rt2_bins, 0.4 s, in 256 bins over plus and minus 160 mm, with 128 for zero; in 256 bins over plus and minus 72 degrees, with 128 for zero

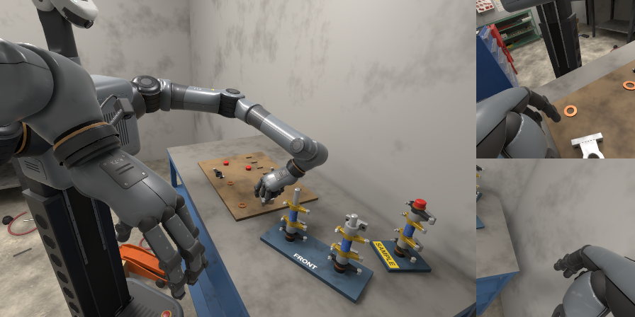R 548 -258 331, 0 0 -100, 100 0 0, 96, tips 17 -13 122, 29 106 123, 6 107 125, -18 107 121. L 523 296 78, -19 28 -94, 71 70 7, 40, tips 17 -8 124, 27 -85 125, 6 -44 74, -13 -40 66. Base. Camera 743 -440 586, -38 81 -44, 90 44 3

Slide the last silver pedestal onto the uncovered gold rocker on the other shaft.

0 128 128 128 128 128 128 0 128 128 128 128 128 128 128 128 128 128 128 128 123 147 112 128 128 127 149 128 128 128 128 128 128 128 128 128 128 128 128 128 128 128
